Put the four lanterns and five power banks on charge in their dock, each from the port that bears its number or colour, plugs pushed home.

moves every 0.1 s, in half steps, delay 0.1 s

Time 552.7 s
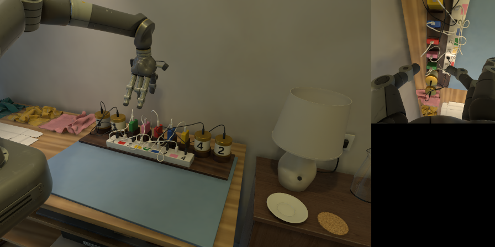C527 R460588491502599513466513407064t500456670i530623659m500543672r470624657e392502411

R470492417
R468494415
R468494415
R470492417
R471492424e450480463
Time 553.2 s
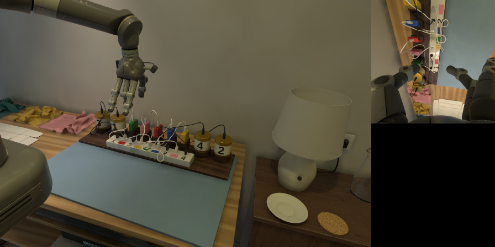C527 R451585468502599513466513407064t500456670i530623659m500543672r470624657e374493400

R474494430
R481496446
R488498463
R494498479
R496498489
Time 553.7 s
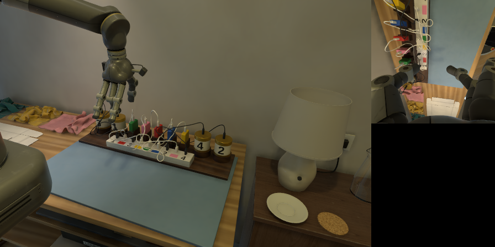C527 R445583451502599513466513407064t500456670i530623659m500543672r470624657e363488392

hold
hold
hold
hold
hold
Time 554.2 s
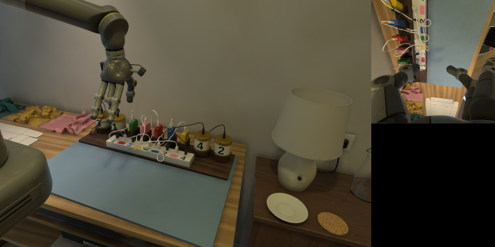C527 R444583450502599512466512407064t500456670i530623659m500543672r470624657e363487391

hold
hold
hold
hold
hold
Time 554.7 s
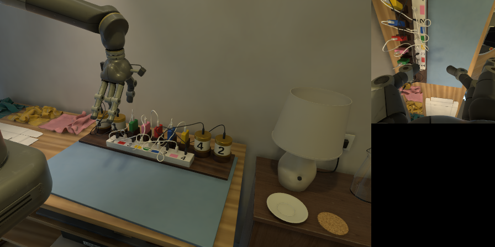C527 R444583450502599512466512407064t500456670i530623659m500543672r470624657e363487391

hold
hold
hold
hold
hold
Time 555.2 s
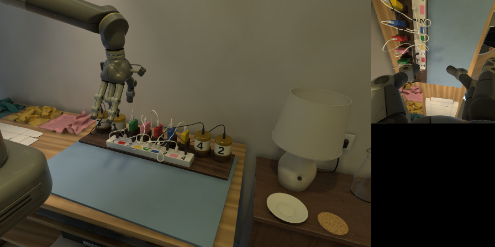C527 R444583450502599512466512407064t500456670i530623659m500543672r470624657e363487391

done
